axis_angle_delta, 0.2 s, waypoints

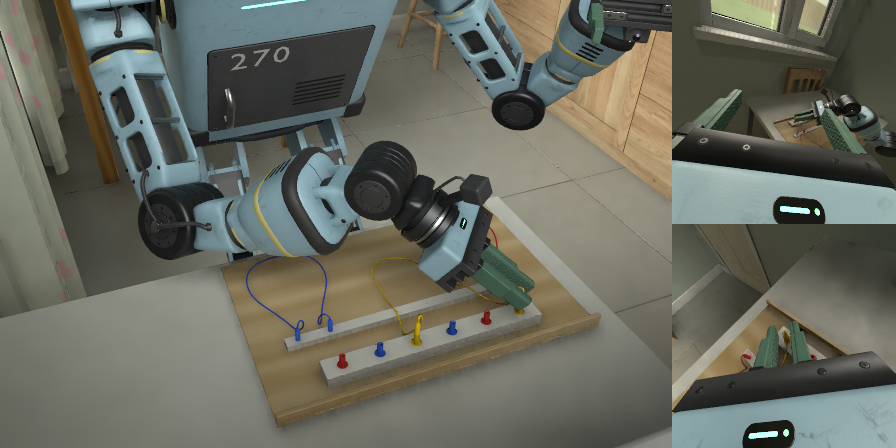R 593 119 813, 53 63 -57, 76 -65 -1, 18. L 437 369 1023, 81 -59 -7, -59 -81 2, 110. Camera 1063 -271 1354, -75 26 -61, 35 94 -2

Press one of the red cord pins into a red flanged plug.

right position: -0.5 -0.5 1.1; gripper: 3.6
left position: 0.0 0.0 0.0
